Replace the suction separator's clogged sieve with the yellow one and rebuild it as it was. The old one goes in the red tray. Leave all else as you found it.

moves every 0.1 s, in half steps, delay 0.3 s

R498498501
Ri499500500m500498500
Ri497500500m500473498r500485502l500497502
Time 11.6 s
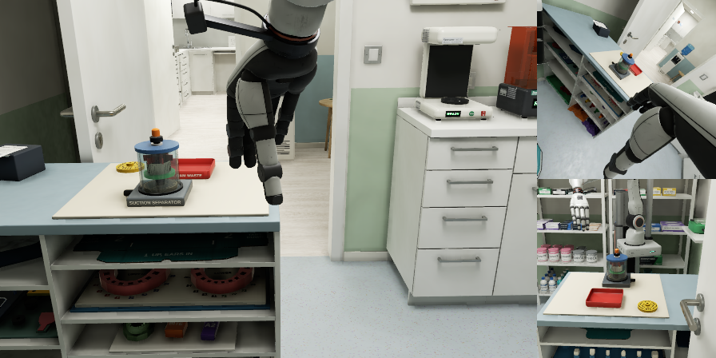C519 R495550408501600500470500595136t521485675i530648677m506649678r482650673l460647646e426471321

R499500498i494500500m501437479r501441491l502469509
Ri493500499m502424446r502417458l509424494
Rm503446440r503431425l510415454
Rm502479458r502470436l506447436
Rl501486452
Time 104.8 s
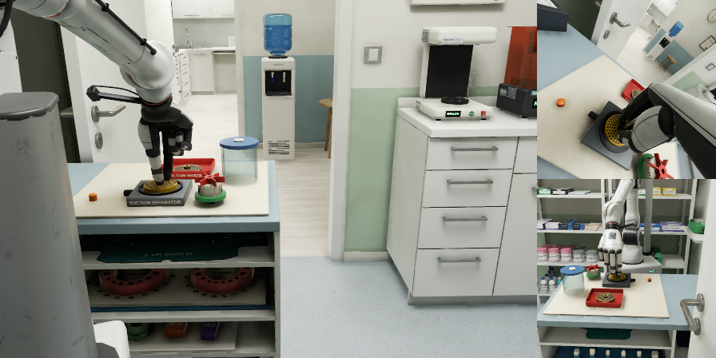C519 R436584510500600500496500600011t521550676i534584679m508580677r486561580l469559572e422484383

R502504499
R500498500
hold
R499500498
hold
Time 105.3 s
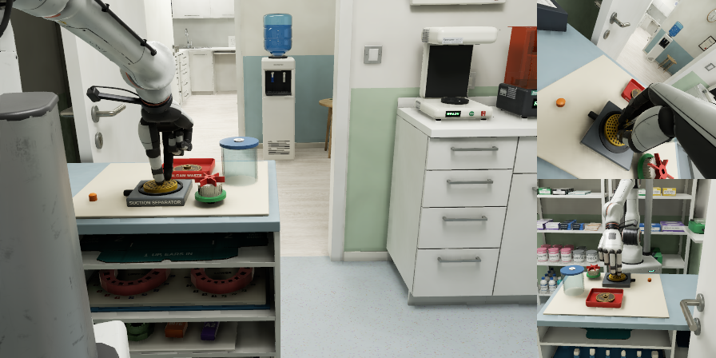C519 R436584510500600500497500600011t521550676i534584679m508580677r486561580l469559572e422484383

hold
hold
R500498500t502510497m500498500
Rt501505499i499496499m500499500
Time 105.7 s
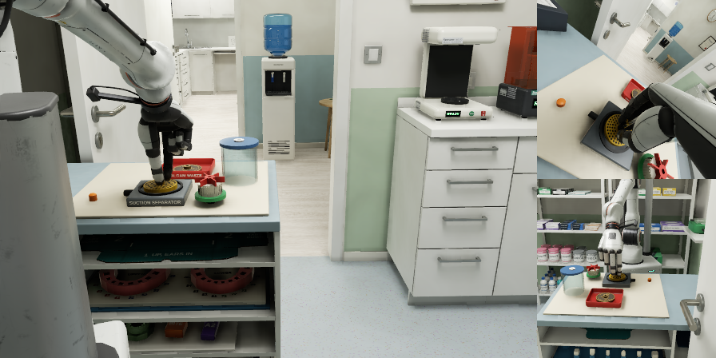C519 R436584510500600500497500600011t521550676i534584679m508580677r486561580l469559572e422484383

R500496500t500499500i500501500m500500499
Ri500501500m500501500
R499496498t500499500i500502500m500502500
R499492498t500498500i500502500m500503500
R500476500t500496500i500504500m500505500
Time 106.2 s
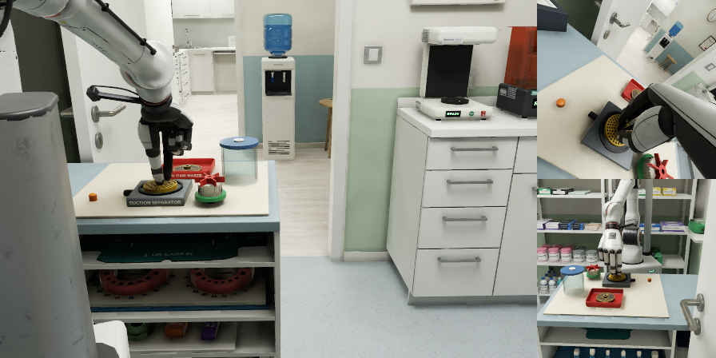C519 R436583510500600500497500600012t521549677i534585679m508580677r486561580l469559572e422484383

R502458499t500491500i500508499m500512500r500500504l500499502
R502436499t500486500i500512499m500516501r500498505l501497508
R502422499t500483500i500515500m501518501r500497510l500498505
R506426498t500483500i500516500m501517500r500499506l500499503
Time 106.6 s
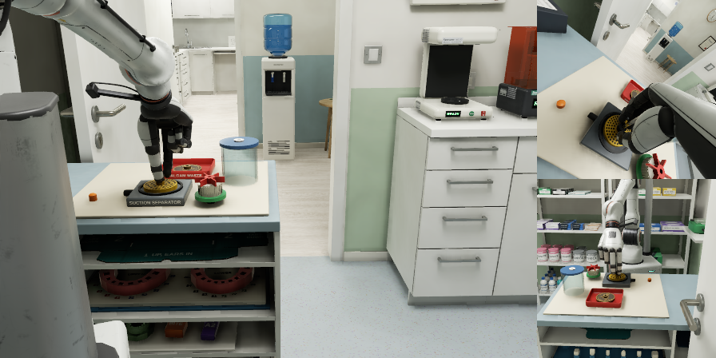C519 R436581510500600500497500600018t521547677i534588679m508584677r486561580l469559572e422484382

R515438494t500483500i500516500m500517500r500500505l501500502
R534462489t500487500i500513500m500513500r500500503l501500502
R557480482i500507500r500500503l501500502
R577502477r500500502l500500502
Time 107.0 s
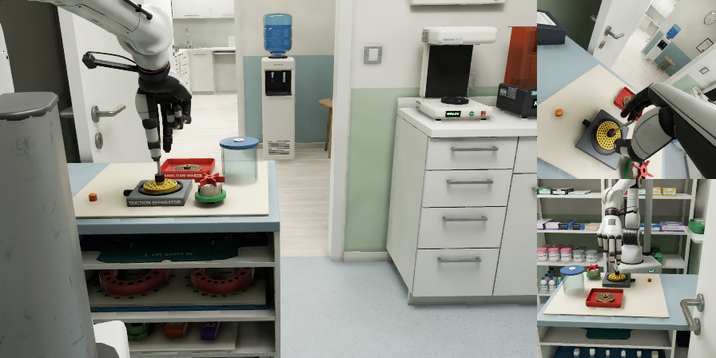C519 R437566510500600500497500600056t521528677i534606678m509605678r486558589l469556578e421484379

R588516472r500499502l500500502
R588526472500500500500l500500503
R576528475r500499501
R557536480
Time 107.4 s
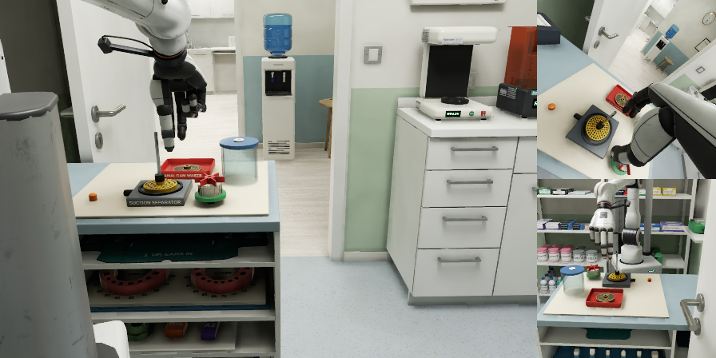C519 R448561507500600500496500600081t521515677i534618678m509618678r486558592l469556581e420484378

R534540489l501499501
R515536494
R505524497
R500510500
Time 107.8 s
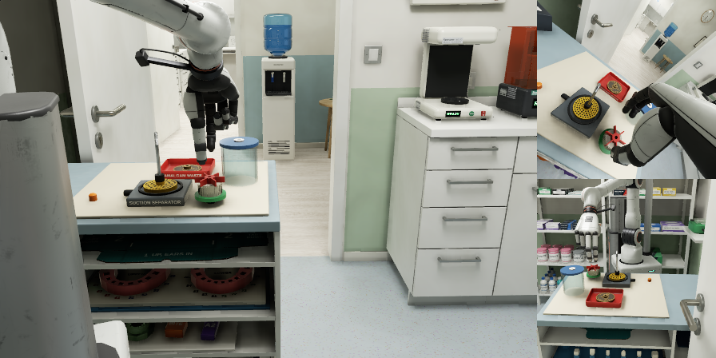C519 R465568501499600500496499600082t521515677i534618678m509618678r486557594l469556584e421484381

hold
hold
R499500498
hold
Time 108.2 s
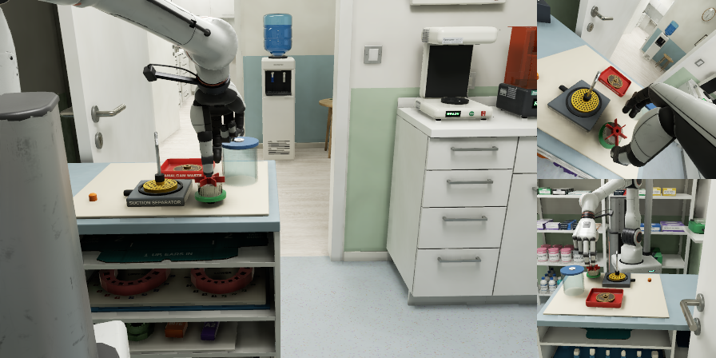C519 R467573501500600500496500600082t521515677i534618678m509618678r486557594l470555585e422484383

hold
hold
R500514500
R499532498
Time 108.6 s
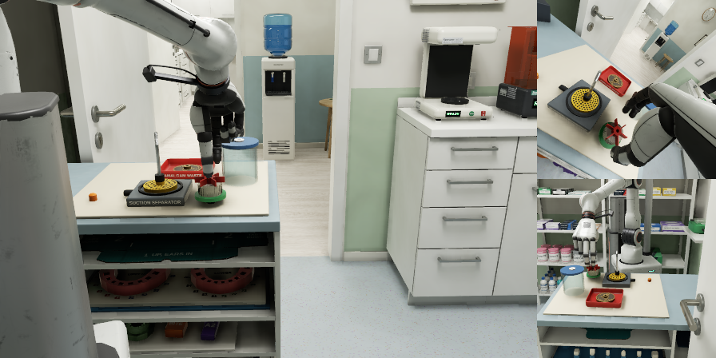C519 R467573501500600500496500600082t521515677i534618678m509618678r486557594l470555585e422484382

R499550498
R499556498
R499554498
R499542498
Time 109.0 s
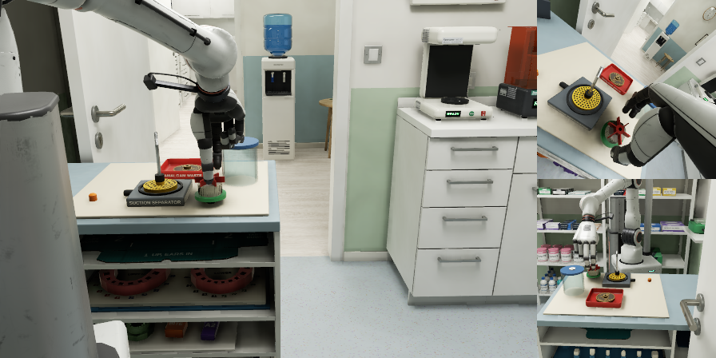C519 R467578501500600500496500600082t521515677i534618678m509618678r486557594l470555585e422484383

R499530498
R499520498
R500506500
hold
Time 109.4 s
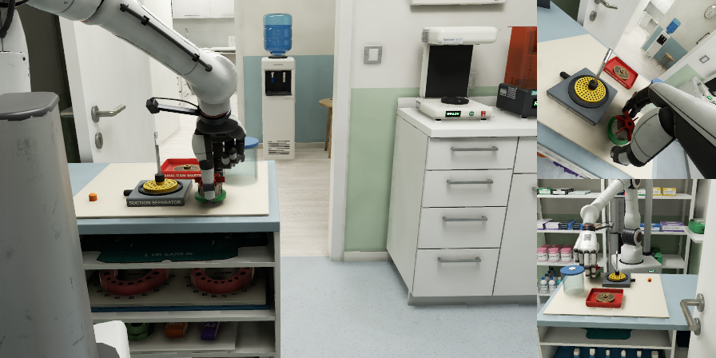C519 R467589500500600500496500600082t521515677i534618678m509618678r486557594l470555585e424484387

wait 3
Rt501505500i500495500m500495500
hold
Rt500505500i500495500m500495500
Rt500504500i500495500m500495500
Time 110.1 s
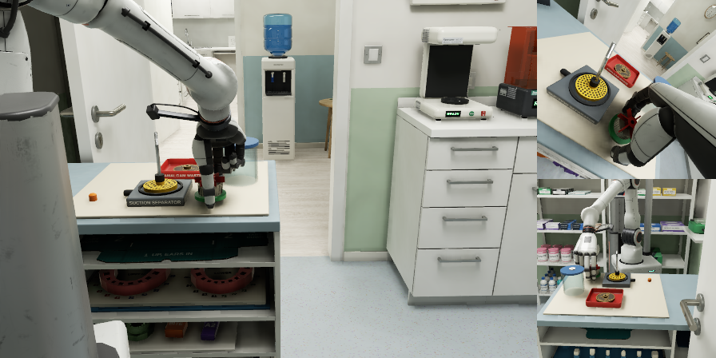C519 R467591500500600500496500600082t521515677i534618678m509618678r486557594l470555585e425484388

Rt500504500i500495500m500495500
Rt500504500i500494500m500495500
Rt500499500i500499500m500495500
Rt500500499i500499500m500499500
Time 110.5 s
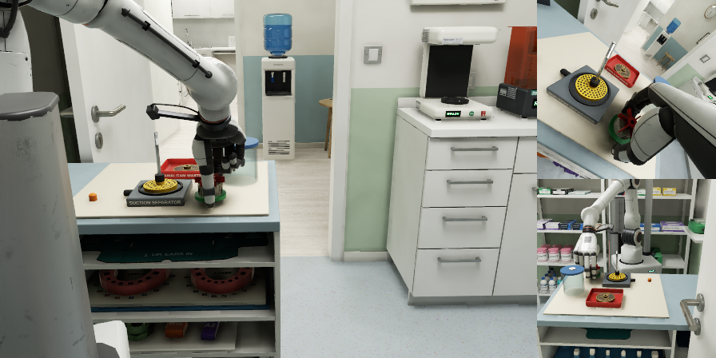C519 R467591500500600500496500600070t521521677i534611678m509612678r486557594l470555585e425484388

Rt500506499i499497499m500499499r500500499l500500499
Rt501513499i499494499m500497499r500500496l501500496
Rt501515499i499493499m500494499
Rm500494499r500500496l501501496
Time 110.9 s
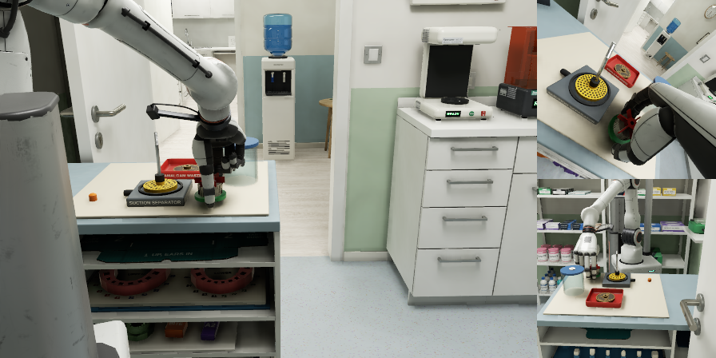C519 R467591501500600500496500600067t521520677i534609678m509607678r486557594l470555585e425484388

R498488499t501514498i499491499m500493498r500500496l501501496
R498468499r500500496
R490444503r500501496l500501497
R477424508m500494499r500501496l500501497
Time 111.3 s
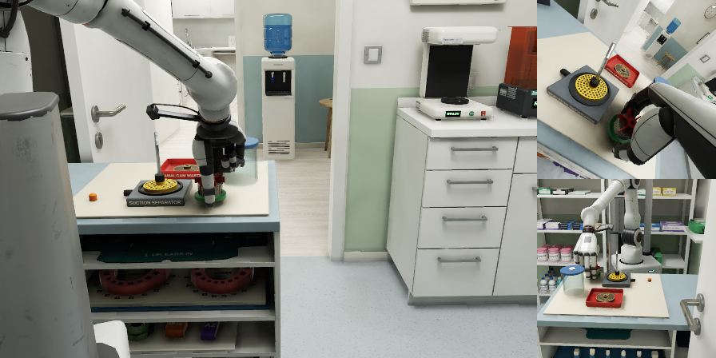C519 R467591500500600500496500600064t521523676i534608678m509607678r486557590l470556581e425484388

R462410512
R450404516r499501496l500501497
R445404517
R443406520
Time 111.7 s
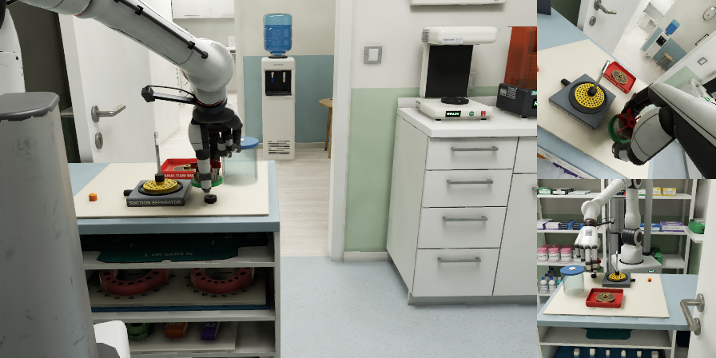C519 R464580501500600500496500600063t521523676i534608678m509607678r487557584l470557576e422484383

R439418521r500502499l500501499
R433440522
R433466520
R439490519i500492499r499502499
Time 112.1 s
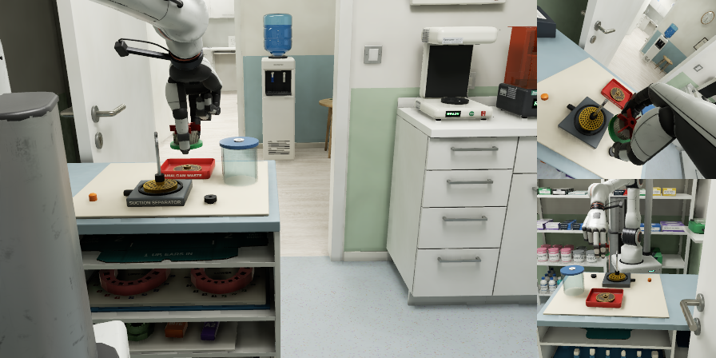C519 R453559505501600500497500600063t521523676i534608678m509607678r486558581l469558573e420484378

R456506514
R477514506
R492514500
hold
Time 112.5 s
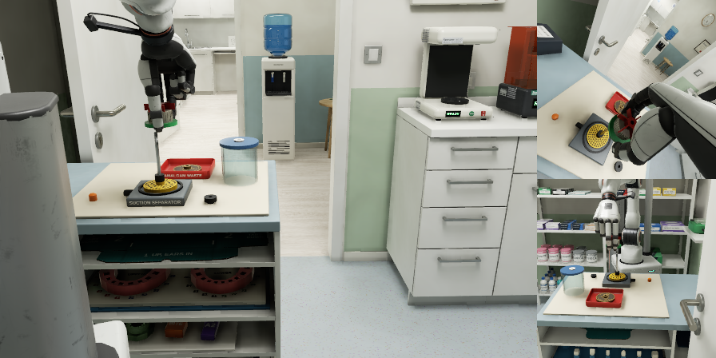C519 R439551510501600500497500600063t521523676i534608678m509607678r486560580l469559573e420484377

hold
hold
hold
hold
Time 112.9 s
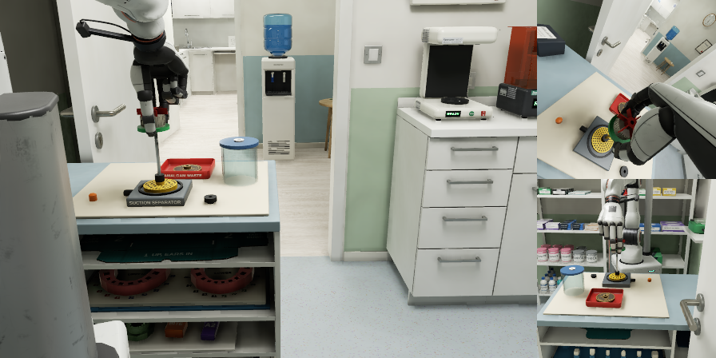C519 R436554511500600500497500600063t521523676i534608678m509607678r485561580l469559573e421484378

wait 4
R500500500
R502502501
R502504501
R502506501
R502510499
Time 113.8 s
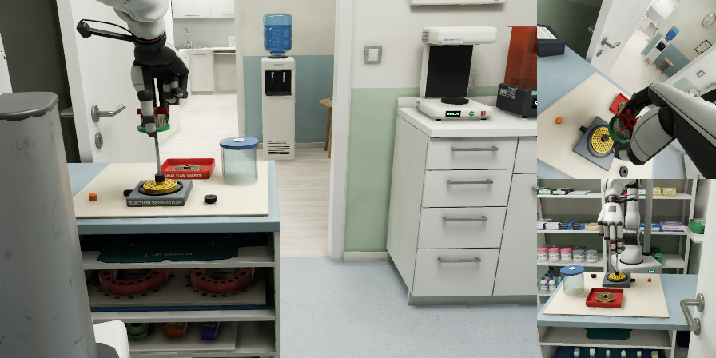C519 R436554511500600500496500600063t521523676i534608678m509607678r485561580l469559573e421484377

R501510498
R499508498
R500508500
R500510500
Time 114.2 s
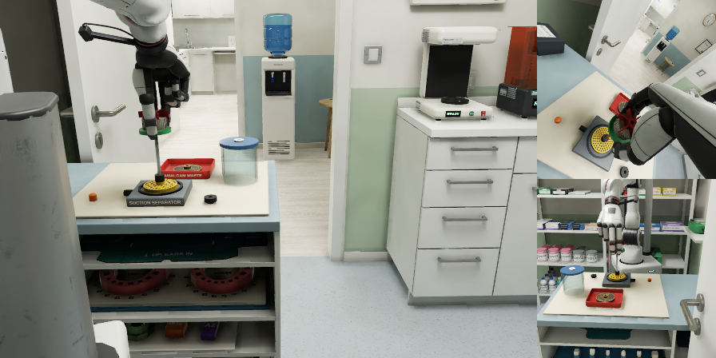C519 R436556511500600500496500600063t521523676i534608678m509607678r485561580l469559573e421484378

R499510498
R499508498
R500508500
R500508500
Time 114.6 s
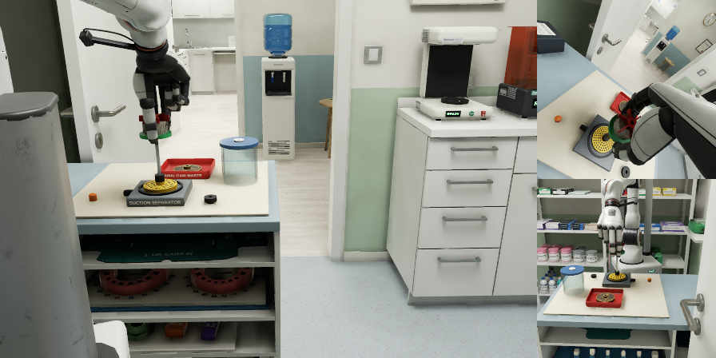C519 R436558511500600500496500600063t521523676i534608678m509607678r485561580l469559573e421484378

R499510498
R499510498
R500508500
R500508500
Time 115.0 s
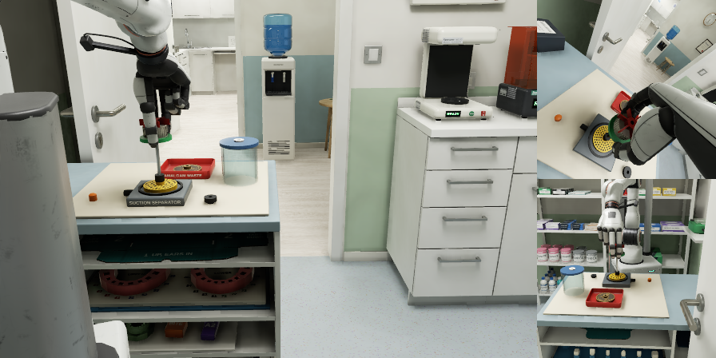C519 R436560511500600500496500600063t521523676i534608678m509607678r485561580l469559573e421484379

R499508498
R499510498
R500510500
R502512499
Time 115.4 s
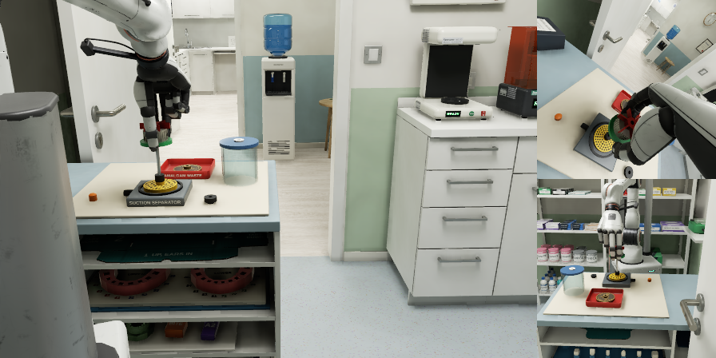C519 R436562511500600500496500600063t521523676i534608678m509607678r485561580l469559573e421484379

R500498500
hold
hold
hold
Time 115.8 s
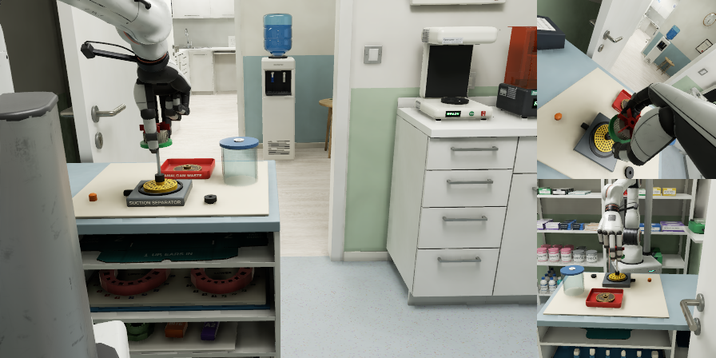C519 R436563511500600500496500600063t521523676i534608678m509606678r485561580l469559573e421484379

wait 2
R499500498
R501498498
R501496498
R501500498
R499504498
R500506500
R500506500
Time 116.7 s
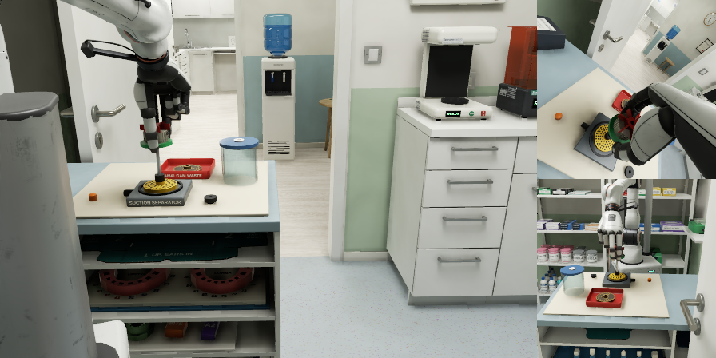C519 R436563511500600500496500600063t521523676i534608678m509607678r485561580l469559573e421484379

R500508500
R499508498
hold
hold
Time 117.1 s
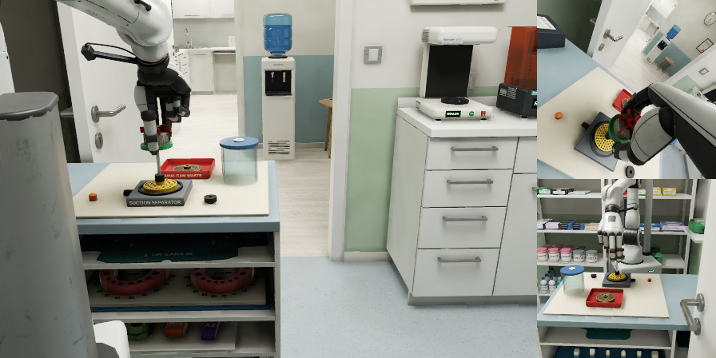C519 R436564511500600500496500600063t521523676i534608678m509607678r485561580l469559573e421484379

R502516499
R502534499
R499546498
R499546498
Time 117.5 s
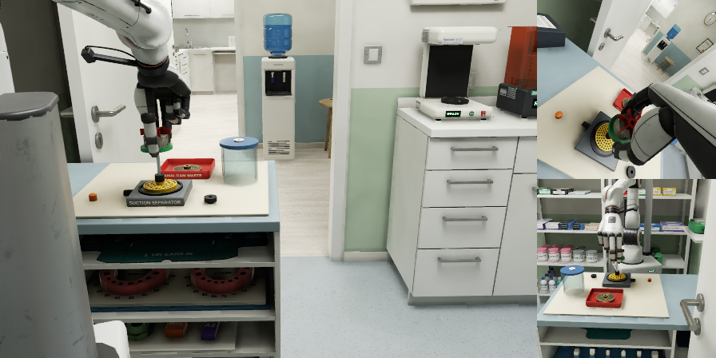C519 R436565511500600500496500600063t521523676i534608678m509607678r485561580l469559573e421484379

R499546498
R500536500
R500524500
R499514498
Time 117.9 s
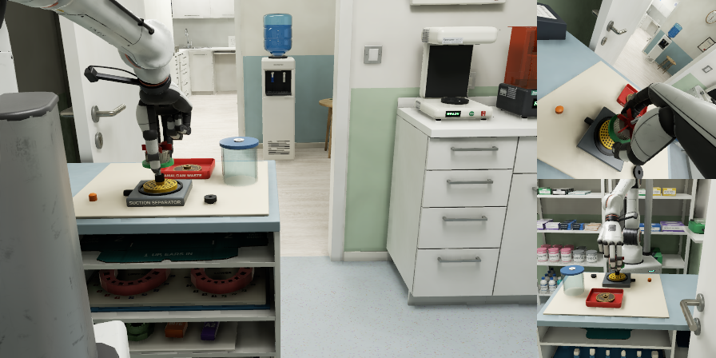C519 R436576511500600500496500600063t521523676i534608678m509607678r485561580l469559573e421484381

R501506498
hold
hold
hold
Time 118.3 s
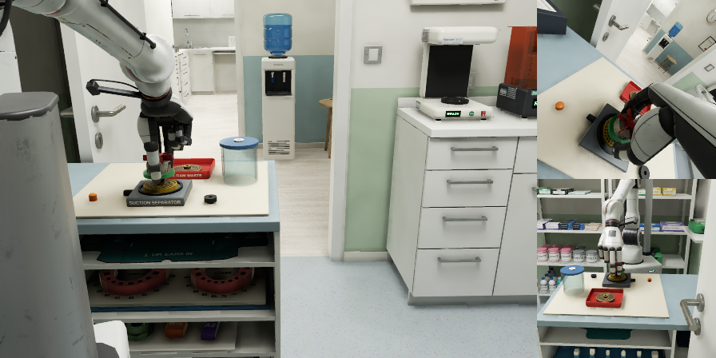C519 R436581511500600500496500600063t521523676i534608678m509607678r485561580l469559573e422484383

Rt500507499i499496499m500497499
R499498498t501500500i500499500m500499500
Rt500499500i500501500m500501500
R500496500t500499500i500502500m500502500
R500496500t500498500i500502500m500503500
R500492500t500498500i500503500m500503500
R499476498t500492500i500508500m500509500r500499502l501498503
R499454498t500488500i500513500m500514500r500497509l501496505
